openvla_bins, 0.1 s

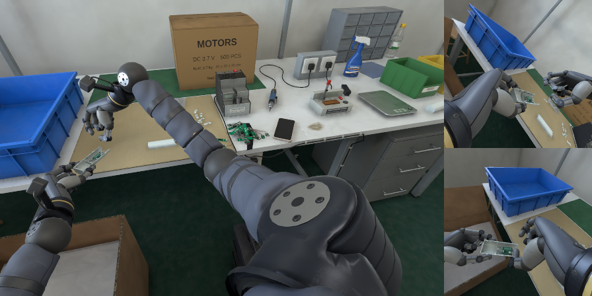R -355 -26 658, -23 92 31, -83 -36 43, 19, tips 17 23 106, 17 70 108, 6 44 74, -10 40 66, -21 39 60. L -377 50 632, 30 -46 83, 95 20 -23, 17, tips 15 -24 124, 15 -67 125, 6 -45 63, -10 -43 56, -22 -42 51. Camera 578, 0 -76 -65

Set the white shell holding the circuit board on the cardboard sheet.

128 127 129 128 118 120 49 128 128 128 128 128 128 128 128 128 128 128 128 128 128 128 128 128 128 128 128 128 7 128 128 128 128 128 128 128 128 128 128 128 128 128 128 128
